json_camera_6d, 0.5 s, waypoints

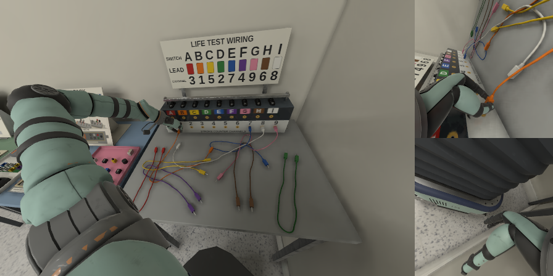R 315 881 432, 27 92 27, -18 -23 96, 81, tips 13 -10 103, 18 89 104, 3 90 105. L -148 -36 717, 12 38 92, -99 0 13, 2, tips 13 -28 104, 13 -48 106, 5 -38 53. Base. Head 41 37. Camera 1347, -10 -72 -68
{"right": {"position": [0.315, 0.881, 0.432], "rotation": [-0.945, 0.311, -0.101, -0.178, -0.229, 0.957], "gripper": 0.081, "thumb": [0.013, -0.010, 0.103], "index": [0.018, 0.089, 0.104], "middle": [0.003, 0.090, 0.105]}, "left": {"position": [-0.148, -0.036, 0.717], "rotation": [-0.046, 0.926, -0.375, -0.991, 0.004, 0.132], "gripper": 0.002, "thumb": [0.013, -0.028, 0.104], "index": [0.013, -0.048, 0.106], "middle": [0.005, -0.038, 0.053]}, "base": [0.000, 0.000, 0.000], "head": [0.712, 0.640]}

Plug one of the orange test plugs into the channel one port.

{"right": {"position": [0.316, 0.882, 0.432], "rotation": [-0.946, 0.311, -0.095, -0.173, -0.234, 0.957], "gripper": 0.081, "thumb": [0.013, -0.010, 0.103], "index": [0.018, 0.089, 0.104], "middle": [0.003, 0.090, 0.105]}, "left": {"position": [-0.145, -0.041, 0.723], "rotation": [-0.039, 0.926, -0.376, -0.991, 0.013, 0.134], "gripper": 0.000, "thumb": [0.014, -0.036, 0.102], "index": [0.014, -0.039, 0.103], "middle": [0.005, -0.038, 0.053]}, "base": [0.000, 0.000, -0.001], "head": [0.711, 0.640]}
